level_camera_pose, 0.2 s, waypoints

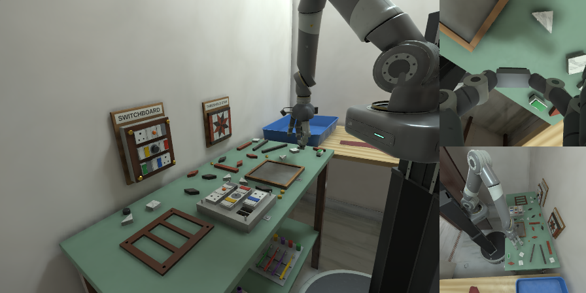R 360 350 1020, 0 100 4, 1 -4 100, 39, tips 0 -32 176, 30 100 175, 0 31 178, -30 99 175. Base. Camera 1291, -2 33 94, 100 8 0
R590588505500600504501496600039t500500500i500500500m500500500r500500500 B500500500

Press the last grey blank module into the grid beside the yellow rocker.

R580588493499600503491497600026t500512496i500508495m500481494r500498500
